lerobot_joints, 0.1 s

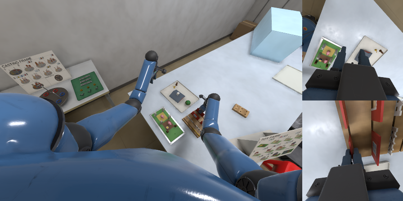R joints 13 29 57 0 -85 121, 588 -336 60, 0 0 -100, -72 70 0, 9. L joints -8 39 81 0 -113 79, 653 130 294, 12 -2 -99, 94 -33 12, 36. Torso joints 731. Base. Camera 98 15 893, 51 12 -85, 23 -97 0
{"right_j1.pos": 13.4, "right_j2.pos": 28.7, "right_j3.pos": 56.9, "right_j4.pos": 0.1, "right_j5.pos": -85.4, "right_j6.pos": 120.8, "right_grip.pos": 10, "left_j1.pos": -8.4, "left_j2.pos": 39.4, "left_j3.pos": 80.6, "left_j4.pos": 0.1, "left_j5.pos": -113.1, "left_j6.pos": 79.3, "left_grip.pos": 39, "t1.pos": 731.4, "forward.pos": 0.0, "left.pos": 0.0, "turn_left.pos": 0.0}

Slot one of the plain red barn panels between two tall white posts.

{"right_j1.pos": 13.4, "right_j2.pos": 28.7, "right_j3.pos": 56.9, "right_j4.pos": 0.1, "right_j5.pos": -85.4, "right_j6.pos": 120.8, "right_grip.pos": 0, "left_j1.pos": -8.4, "left_j2.pos": 39.4, "left_j3.pos": 80.6, "left_j4.pos": 0.1, "left_j5.pos": -113.1, "left_j6.pos": 79.3, "left_grip.pos": 39, "t1.pos": 731.4, "forward.pos": -0.1, "left.pos": -0.1, "turn_left.pos": 0.0}
